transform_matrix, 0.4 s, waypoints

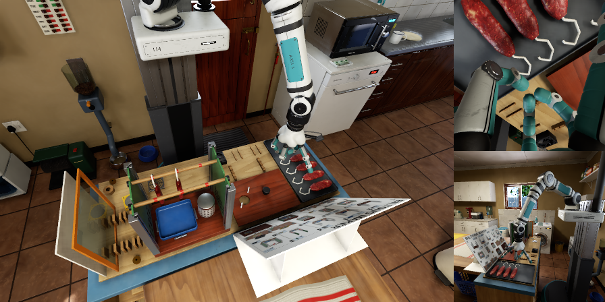R 505 348 80, 6 -1 -100, 0 -100 1, 14, tips 0 -15 132, 112 -36 129, 9 12 133, -9 12 133, -113 -37 129. Base. Camera 940 -98 757, -60 25 -76, 35 94 4
matrix: 0.998 0.005 0.057 0.505 0.005 -1.000 -0.009 0.348 0.057 0.009 -0.998 0.080; gripper: 0.014; thumb: 0.000 -0.015 0.132; index: 0.112 -0.036 0.129; middle: 0.009 0.012 0.133; ring: -0.009 0.012 0.133; little: -0.113 -0.037 0.129
base: 0.000 0.000 0.000

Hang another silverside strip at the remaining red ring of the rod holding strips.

matrix: 0.998 0.005 0.059 0.501 0.005 -1.000 -0.002 0.363 0.059 0.002 -0.998 0.066; thumb: 0.000 -0.014 0.133; ring: -0.009 0.011 0.133; little: -0.112 -0.036 0.130
base: 0.000 0.000 -0.001
